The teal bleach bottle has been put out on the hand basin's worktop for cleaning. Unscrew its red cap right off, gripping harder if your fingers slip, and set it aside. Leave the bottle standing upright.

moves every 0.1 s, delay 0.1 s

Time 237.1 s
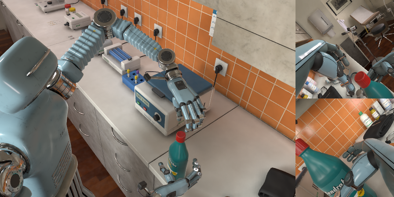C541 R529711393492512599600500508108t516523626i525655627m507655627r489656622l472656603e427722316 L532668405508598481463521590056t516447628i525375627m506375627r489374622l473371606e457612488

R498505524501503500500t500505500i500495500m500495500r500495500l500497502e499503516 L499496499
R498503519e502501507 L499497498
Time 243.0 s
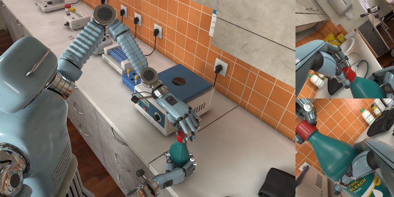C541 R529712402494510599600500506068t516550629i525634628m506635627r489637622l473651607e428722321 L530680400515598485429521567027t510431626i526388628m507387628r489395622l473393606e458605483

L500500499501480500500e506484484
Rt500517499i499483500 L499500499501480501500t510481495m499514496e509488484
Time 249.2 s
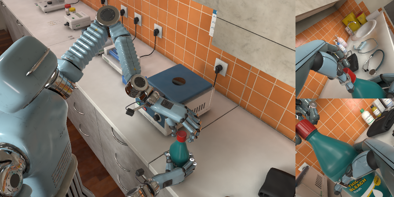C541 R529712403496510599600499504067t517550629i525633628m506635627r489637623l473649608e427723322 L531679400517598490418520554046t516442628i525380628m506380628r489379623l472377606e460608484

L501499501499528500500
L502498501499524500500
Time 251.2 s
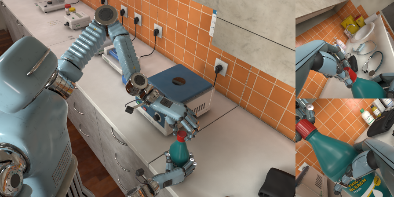C541 R529712403496510599600499504067t517550629i525633628m506634627r489637623l473649608e427723322 L530679400519598492409521536029t516433626i525387627m506387627r489394623l472392606e463607480

L499500496500465501500m500507499e537479444
L500500496501461501500t501489498i498511498
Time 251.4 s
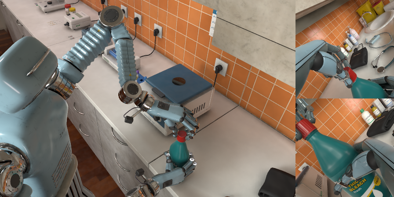C541 R529712403496510599600499504067t517550629i525633628m506634627r489637623l473649608e427723322 L530679400520598496403521510029t516432626i526388627m506387627r489395623l472392606e471603470

L501499495501456500500
L500499494501455500500t501487498e529494418
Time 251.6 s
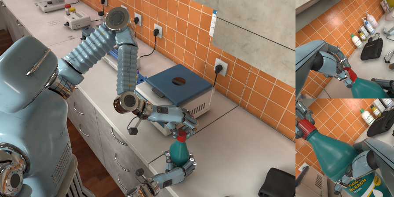C541 R529712403496510599600500504067t517550629i525633628m506634627r489637623l473649608e427723322 L530679400520598503405521479029t516433626i525388627m506387627r489395623l472392606e479600453

L500500495501458501500
L499500496501470501500
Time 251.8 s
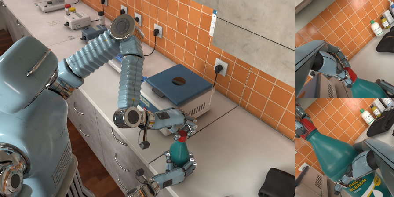C541 R529712402496510599600500504067t517550629i525633628m506634627r489637623l473649608e427723322 L530679399518598510416521450028t516432627i525387627m506387628r489395623l472392606e484600437

L499500497501486501500t502486497i499513498m500508498
hold
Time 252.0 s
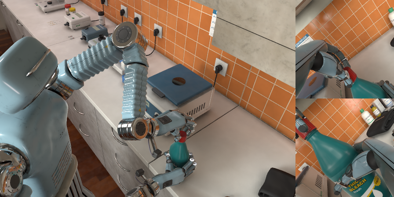C541 R529712402496510599600499504067t517550629i525633628m506634627r489637623l473649608e427723322 L530679399516598513423521440028t516431627i525387628m506387628r489395623l472392606e485601432

Lt502486497m500509498
Lt502485497i498514498
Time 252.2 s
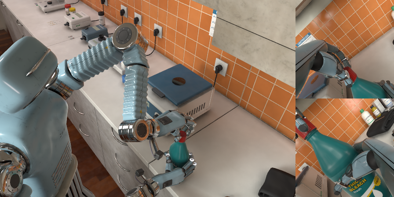C541 R528712402496510599600499504067t516550629i525633628m506634627r489637623l473649608e427723322 L530679399516598513423521440028t516431627i526387628m506387628r489395623l472392606e485601432

L500499499
L500496500t501488497i498513497
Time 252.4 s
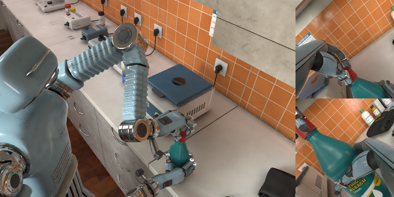C541 R529712402496510599600499504067t516550629i525633628m506634627r489637623l473649608e427723322 L530678399516598513423520440028t516431627i526387628m506387628r489395623l472392606e485601432

L500495500t501490498i498512498m500508498
Lt501491498i499511498m500507498
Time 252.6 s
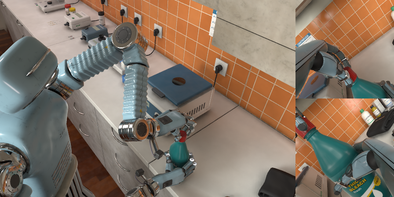C541 R529712402496510599600499504067t516550629i525633628m506634627r489637623l473649608e427723322 L530678399516598513423520440028t516432627i525387628m506387628r489395623l472392606e485601433

Lt501490498
hold
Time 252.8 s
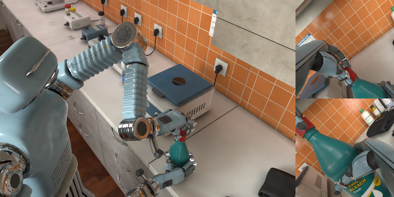C541 R529712402496510599600499504067t516550629i525633628m506634627r489637623l473649608e427723322 L530677399516598513423520440028t516432627i526387628m506387627r489395623l472392606e485601433

hold
Rt500508500i499491501m500495500r500497500 L500490500500503500500
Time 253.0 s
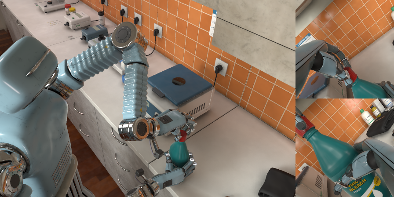C541 R529712402496510599600499504067t516550629i525633628m506634627r489637623l473649608e427723322 L530677399516598513423520440028t516432627i526387628m506387627r489395623l472392606e485601433

Rt499500500i500500501m500500501r500500501 L504480502500506500500
Rt500498500i500502500m500502500r500502500l500501500 L514477507500509500500
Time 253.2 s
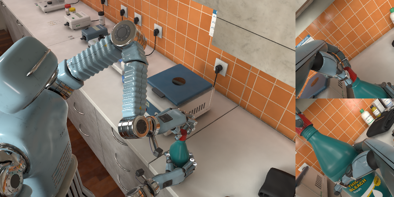C541 R529712402496510599600500504069t516549629i524634628m506635628r489637623l473649608e427723322 L531673399516598512420520443028t516432627i526388628m506387627r489395623l472392606e483598436

Rt500496500i500504500m500504500r500504500l500502499 L527481513500510500500t501487498i498512498m500508498e489493530
Rt500489499i500510500m500510500r500508499l500502499 L538490518499509500500t502486497i498513497e493501530
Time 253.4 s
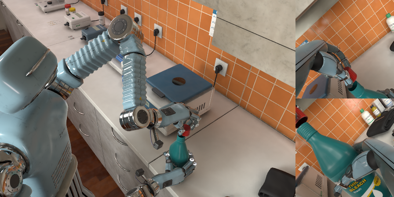C541 R529712402496510599600500504074t516546629i525636628m506637628r489639623l473651607e427723322 L537669401517598511416520450028t516432627i526388628m506387627r489395623l472392606e481597442

Rt500480498i500516499m500518499r500514500l500503498 L545500521499508499500e498509527
Rt501479497i500515499m500515499r500511500l500504497 L548507523500507499500e502514522
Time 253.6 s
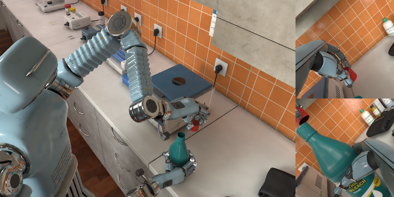C541 R529713402496510599600500504093t516537628i525645628m506647628r489647623l473653605e427723322 L546669406518598509413520455028t517432627i526388628m506387627r489395623l472392606e480599448

R500499499t500484497i500510499r500508500l500504496 L547512523500506499500t501486497e505517517
R500498492499499500500t500493499r500505500l499504497 L545516522500506499500e507518513
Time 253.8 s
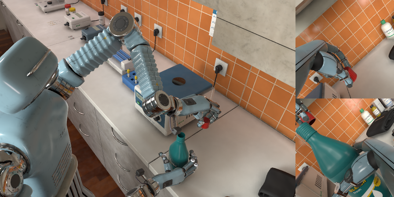C541 R529712402496510599600500504108t517524626i525654627m507655627r489653623l473655603e427723322 L557671411518598509411520459028t517432627i526388628m506387627r489395623l472392606e481602452

R501497483498498500500l499501499 L545520520500506499500
R502495472497497500500l500499501 L544524520500505499500
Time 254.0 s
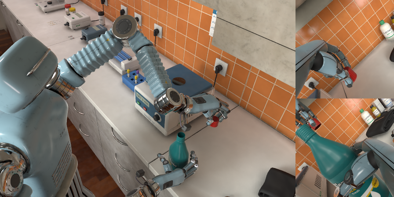C541 R529712399494512599600500506108t516523627i525655627m507655627r489656623l472657602e428722318 L566675415518598508409520463028t516432626i526387628m506387627r489395623l472392606e483606454

R504492462497496499500t500500499 L542528520500505499500
R507487455496495499500 L539531518500505499500e511524500
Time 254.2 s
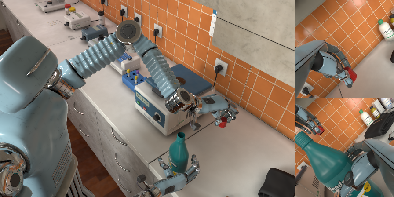C541 R530711391492514599600500508108t516522626i525655627m507655627r489656623l473655604e430719309 L576681419518598508408520467028t516432626i526387628m506387627r489395623l472392606e485612455

R509483452495495500500 L536534517499505499500
R510480456495495499500 L533538515499505498500
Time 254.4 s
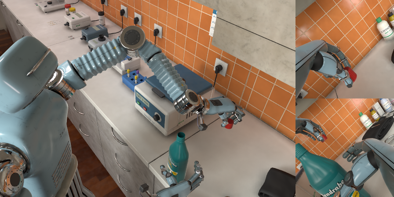C541 R531707381488518598599500512108t517526627i525655627m507655627r489657623l473655603e432714300 L584688423518598507407519470028t516432626i526387628m506387627r489395623l472392606e488617454

R510480464495495499500 L529542515500504498500
R508483475496496500500 L525546513500504499500e513537492
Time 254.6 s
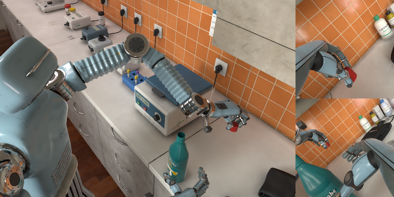C541 R534703372485522596599500516108t517526627i525655627m507655627r489657623l473655603e435709294 L590697426519598506406520473028t516432626i526387628m506387627r489395623l472392606e491625453

R506488483498497500500 L521549510500505499500e511537492
R503493491 L516551507500505499500e509541491
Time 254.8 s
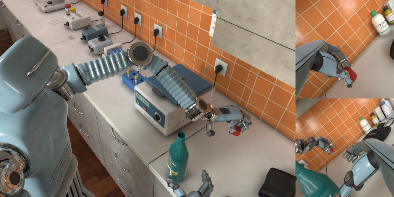C541 R535700368482524596598500518108t517526627i525655627m507655627r489657623l473655603e437707292 L595707428519598505405520477028t516432626i526387628m506387627r489395623l472392606e493632451

L511552506500505499500e506542493
L507548504499504499500e504541493
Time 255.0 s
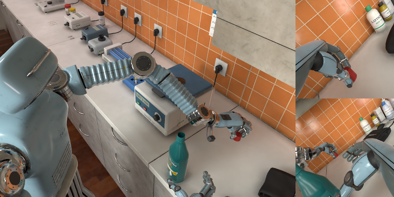C541 R535700368482524595598500518108t517526627i525655627m507655627r489657623l473655603e437706292 L598718430519598505404520481028t516432626i526387628m506387627r489395623l472392606e495641449

L503546502499504499500e502539493
L502537500500503499500m500509497
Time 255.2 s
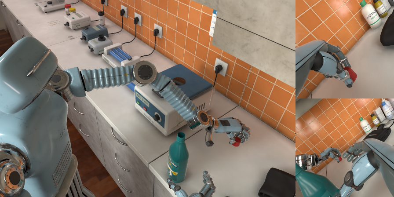C541 R535700368482524596598500518108t517526627i525655627m507655627r489657623l473655603e437707292 L599728430520598503403520483028t516432626i526387628m506387627r489395623l472392606e495649448

L500530500500502499500
L499522500500502499500
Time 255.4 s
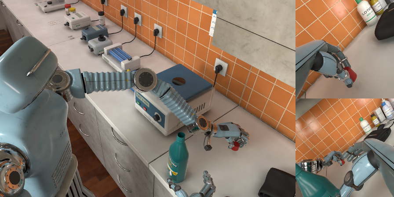C541 R535700368482524596598500518108t517526627i525655627m507655627r489657623l473655603e437707292 L599734430520598503403520485028t516432626i526388628m506387627r489395623l472392606e495655446

L499516500
L499510500t501490498i498511498m500507497
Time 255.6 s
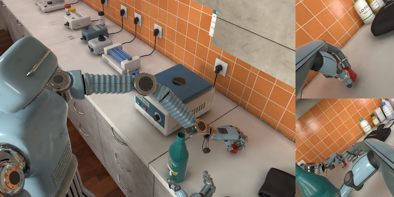C541 R535700368482524596598500518108t517526627i525655627m507655627r489657623l473655603e437707292 L599738430520598503403521486028t516432626i526388628m506387627r489395623l472392606e495658446

L500506499t501491498
L500502500m500507498
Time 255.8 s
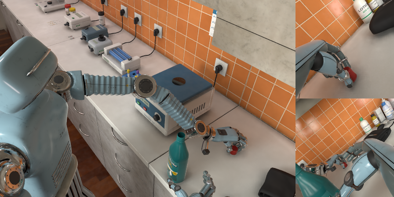C541 R535700368482524596598500518108t517526627i525655627m507655627r489657623l473655603e437707292 L599739430520598503403521486029t516433626i525388628m506388627r489395623l472392606e494660445

Lt502488498
Lt502486498i499513498m501508498
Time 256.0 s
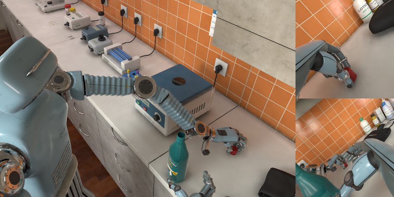C541 R535700368482524596598500518108t517526627i525655627m507655627r489657623l473655603e437707292 L599739430521598503403521486029t517433626i525388628m506388627r489395623l472392606e494660445

Lt501485498
Lt501490498i499510498m500506498
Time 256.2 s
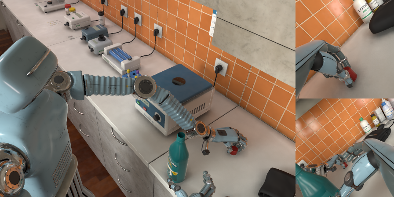C541 R535700368482524596598500518108t517526627i525655627m507655627r489657623l473655603e437707292 L599739430521598503403521486028t517432627i526387628m507387627r489395623l472392606e494660445

L500500500t500497499i499503499m499502499
L500500500500499500500t500501499i499499500m499499500r500499500l500499500
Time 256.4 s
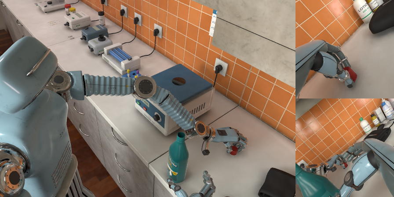C541 R535700368482524596598500518108t517526627i525655627m507655627r489657623l473655603e437707292 L599739430521598503403521486029t517433627i525387628m506387627r489395623l472392606e494660445

L500500500500498500500t500503500i499497500m500497500r500496500l500496500
L500500500500498500500t500504501i500495500m500495500r500494500l500494500
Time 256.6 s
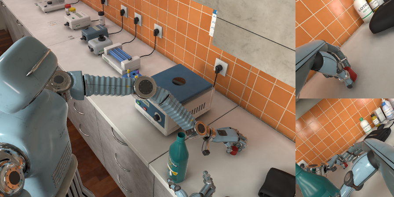C541 R535700368482524596598500518108t517526627i525655627m507655627r489657623l473655603e437707292 L599739430520598503403521485032t517434626i525385628m506385627r489393623l472391606e494660445

Lt500519501i500484499m500486500r500480500l501482500
L499499500500498500500t500520501i500485500m500485500r500480500
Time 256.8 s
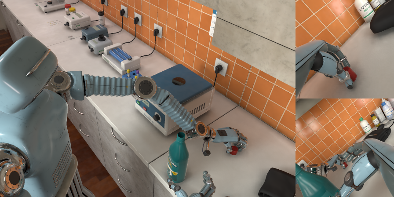C541 R535700368482524596598500518108t517526627i525655627m507655627r489657623l473655603e437707292 L599739430520598504404521484044t517440627i525379628m506380627r489385623l472383607e495660444

L499494500500498499500t499512500i500492500m501492500
L499487499500500498500t499503500r500495499l499493499
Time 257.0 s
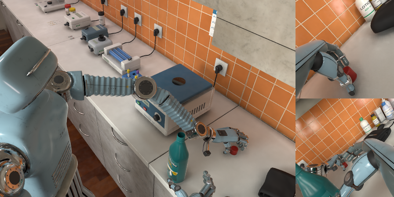C541 R535700368482524596598500518108t517526627i525655627m507655627r489657623l473655603e437707292 L599738430521598504404521482066t517452628i525370628m506371627r489372623l473373606e495660444

L498476500501500496500t500499500i500502500l499495500
L496467500501500493500t500498500e499475515
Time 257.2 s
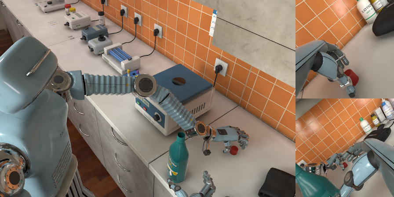C541 R535700368482523596598500518108t517526627i525655627m507655627r489657623l473655603e437707292 L599734430524597505405524482064t516452628i525371628m507371627r489371622l472369606e495656447

L494461499501500491500
L493459499502500491500
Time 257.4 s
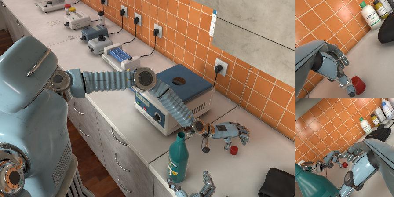C541 R535700368482523596598500518108t517526627i525655627m507655627r489657623l473655603e437707292 L598725430531595505407531483063t516450628i525372628m507371627r489371622l472368606e494650451

R500500500499500500500 L491461499502500491500
L490466499501500491500e495481514
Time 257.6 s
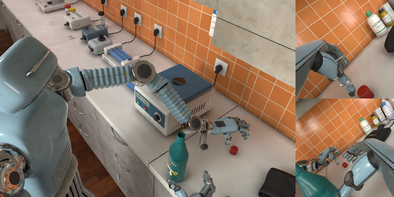C541 R535700368482524595598500518108t517526627i525655627m507655627r489657623l473655603e437706292 L596716430537593507409538483062t516450628i525372628m507371627r489371622l472368606e493646455

L491475499501501493500
L493484499501501496500
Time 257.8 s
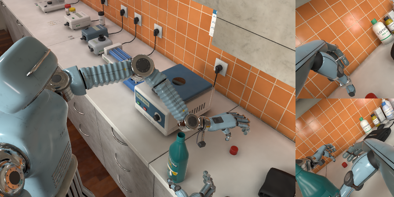C541 R535700368482524595598500519108t517526627i525655627m507655627r489657623l473655603e437707292 L595710429543590508411543484062t516450628i525372628m507371627r489371622l472368606e492643457

L497491499500500498500
L499497499
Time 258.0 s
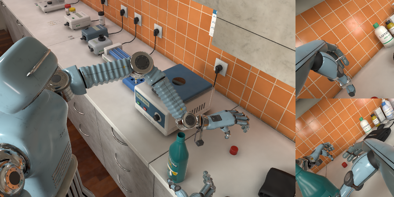C541 R535700368482524595598500518108t517526627i525655627m507655627r489657623l473655603e437706292 L594708429544589508412545484062t516450628i525372628m507371627r489371622l472368606e491642458

hold
hold
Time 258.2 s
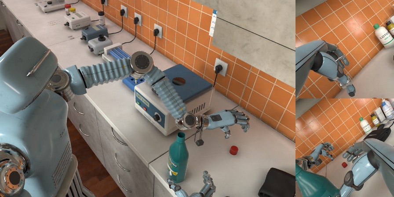C541 R535700368482524595598500518108t517526627i525655627m507655627r489657623l473655603e437706292 L594708429544589508412545484062t516450628i525372628m507371627r489371622l472368606e491642458

hold
hold
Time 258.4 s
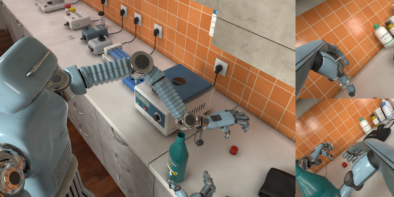C541 R535700368482524595598500518108t517526627i525655627m507655627r489657623l473655603e437706292 L594708429544589508412545484062t516450628i525372628m507371627r489371622l472368606e491642458

hold
hold
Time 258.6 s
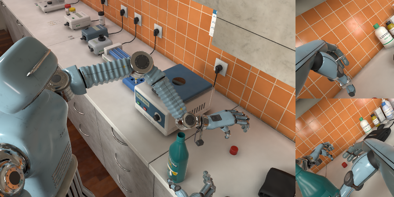C541 R535700368482524595598500518108t517526627i525655627m507655627r489657623l473655603e437706292 L594708429544589508412545484062t516450628i525372628m507371627r489371622l472368606e491642458

hold
hold
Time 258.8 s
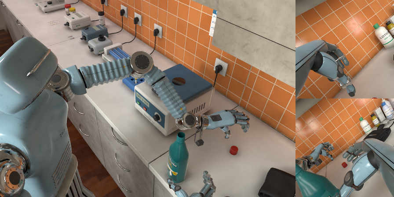C541 R535700368482524595598500518108t517526627i525655627m507655627r489657623l473655603e437706292 L594708429544589508412545484062t516450628i525372628m507371627r489371622l472368606e491642458

done
